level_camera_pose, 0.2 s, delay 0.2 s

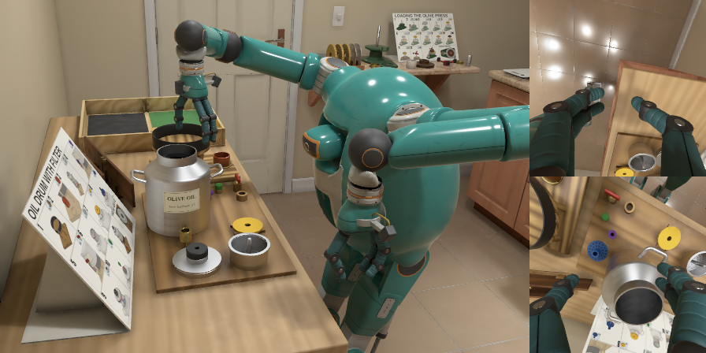R -164 450 1238, 1 100 0, 69 -1 -73, 109, tips 0 -64 145, 12 62 147, -12 62 147. L 183 543 782, 0 100 0, -92 0 -39, 37, tips 0 28 146, 12 -27 147, -12 -27 147. Base. Camera 683, 2 42 91, 100 -4 0
R459612559501600500569499427109t500500500i500500500m500500500 L546636446500600500408500461037t500500500i500500500m500500500 B500500500

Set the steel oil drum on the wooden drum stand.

R452610541500600500576500435110 L546636446500600500408500461038
